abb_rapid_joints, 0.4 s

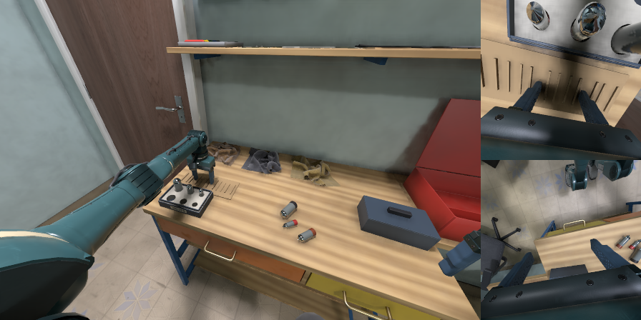R joints 98 75 -86 122 98 -99 48, 362 -316 997, 0 0 -100, 0 100 0, 110. L joints 65 27 -43 33 50 -88 -3, 609 390 800, 0 0 -100, 0 100 0, 72. Torso joints 365. Base. Head 20 34. Camera 112 30 1311, 77 28 -57, 34 -94 0
T_ROB_R: MoveAbsJ [97.9,74.8,-85.6,122.1,98.2,-99.1,48.0], vmax, fine, tool0;
T_ROB_R: g_MoveTo 110.0;
T_ROB_L: MoveAbsJ [64.6,27.2,-43.1,32.7,49.7,-87.9,-3.0], vmax, fine, tool0;
T_ROB_L: g_MoveTo 72.0;
Set_torso [365.0];
Set_base [0.0,0.0,0.0];
Set_head [20.1,34.4];

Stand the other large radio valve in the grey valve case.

T_ROB_L: MoveAbsJ [62.7,31.0,-41.6,46.3,50.4,-93.7,2.4], vmax, fine, tool0;
T_ROB_L: g_MoveTo 69.0;
Set_base [-0.2,0.1,0.0];
